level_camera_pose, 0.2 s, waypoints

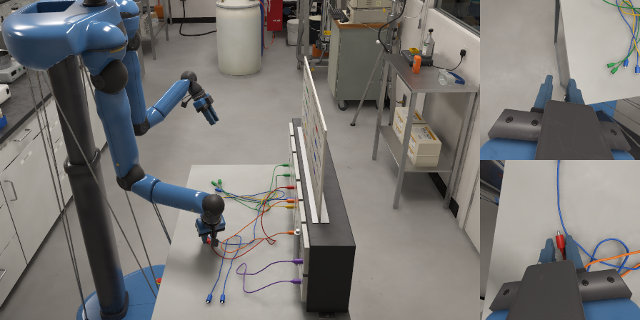R -144 1068 1332, -15 91 39, 93 0 36, 22. L -146 892 1975, 47 87 -16, -33 1 -94, 28. Base. Camera 1094, -1 49 87, 100 3 0
R464767583485591539593500536022 L464723744547587484467501406028 B500500500

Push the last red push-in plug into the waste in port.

R464769583485591539593500536000 L464723744547587484467500406028
